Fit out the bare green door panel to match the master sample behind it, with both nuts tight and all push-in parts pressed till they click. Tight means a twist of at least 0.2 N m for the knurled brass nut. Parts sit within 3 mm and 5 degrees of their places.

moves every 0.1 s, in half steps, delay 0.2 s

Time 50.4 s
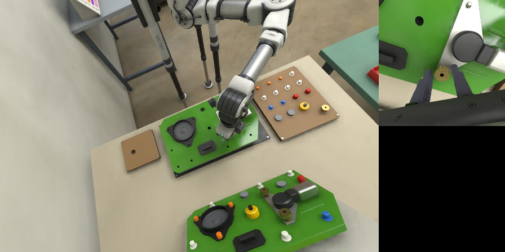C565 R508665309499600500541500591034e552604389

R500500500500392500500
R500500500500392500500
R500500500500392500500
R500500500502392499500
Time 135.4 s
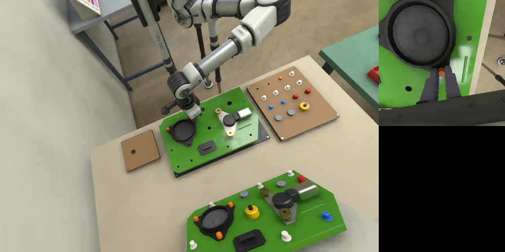C565 R471667331500600499442501582013e545595382

hold
R500500500500500500500
hold
hold
hold
R501500502500500500510
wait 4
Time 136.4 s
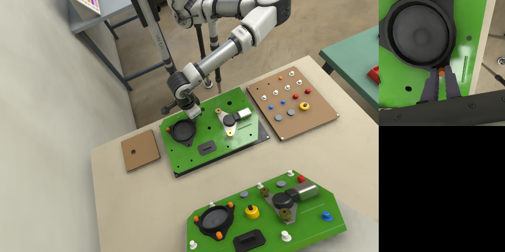C565 R471667331500600499442501582013e545595382

hold
R500492500500500500504
R502474499502500499500
R512460504502504499500
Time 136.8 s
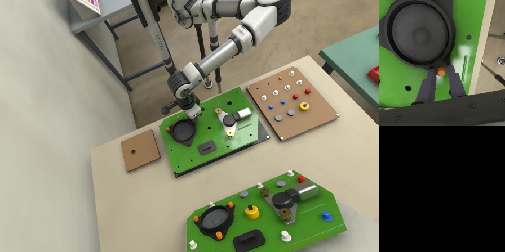C565 R471667331500600499442500582027e545595382

R540456517500514500500
R567462530500522500500
R584476539500526500500
R592490543500526500500
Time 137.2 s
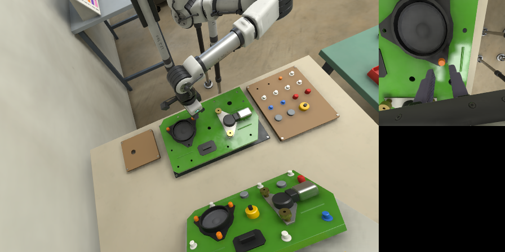C565 R475660333500600500446500584027e547592386

R595498544500526500500
R595500544502526499500
R595504544502526499500
R595508544500526500500
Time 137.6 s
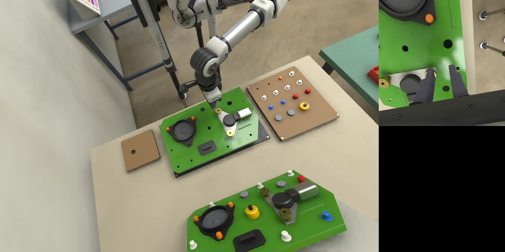C565 R494657341500600499464501593027e558594407

R596508543500526500500
R596510543500526500500
R595512544502526499500
R594514542502526499500
